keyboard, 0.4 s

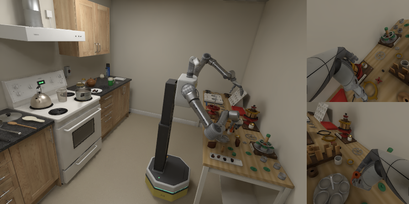R 840 752 1376, -8 94 33, 97 -1 24, 9, tips 15 31 134, 17 64 136, 7 49 68, -12 47 60. L 1010 528 1800, 0 100 0, -84 0 55, 104, tips 9 10 133, 25 -112 135, 7 -113 135, -11 -113 131. Base. Camera 1772, 3 37 93, 100 -9 0

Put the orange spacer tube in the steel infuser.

R> a36 r21 w63 x9 L> w1
